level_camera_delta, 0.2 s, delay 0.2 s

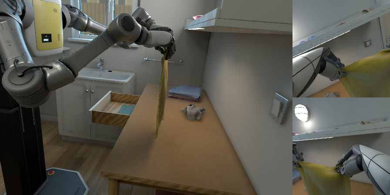R 92 90 835, 35 65 67, 93 -34 -15, 0, tips 18 46 134, 27 58 136, 4 52 136, -11 46 129. L 120 89 1043, 31 91 -29, -93 35 12, 0, tips 17 -42 135, 26 -54 136, 4 -52 135, -11 -51 132. Base. Camera 1363, 3 33 94, 100 -8 0

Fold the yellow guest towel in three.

R533495495498498484500t504533482i493479490m502489494r500500500 L532496496498500485501t505464483i494521490m502510495r500499500 B500500500
